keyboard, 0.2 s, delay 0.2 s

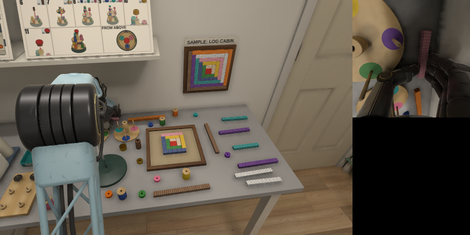R -326 672 782, 0 93 37, 1 -37 93, 19, tips 0 8 164, 30 50 178, 0 50 178, -30 50 178. Camera 679, 0 63 78, 100 -1 0

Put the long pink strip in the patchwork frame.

> x8 thumb 0 -1 -1 index 0 -3 0 middle 0 -3 0 ring 0 -3 0
